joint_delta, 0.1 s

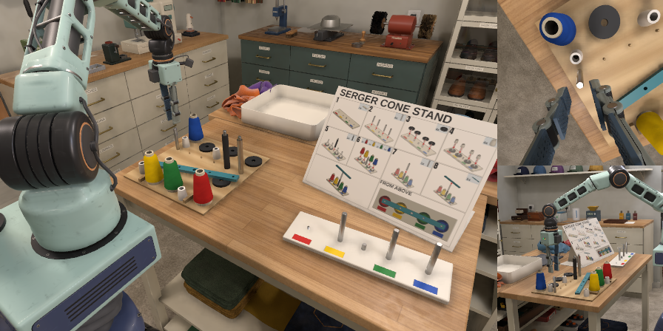R joints -46 52 -21 71 19 61 36, 544 339 139, 0 0 -100, -22 -97 0, 30. Torso joints 408. Base. Camera -137 -479 597, 67 50 -54, 58 -81 -3

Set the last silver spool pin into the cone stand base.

R501502501503501494499500 B500500500
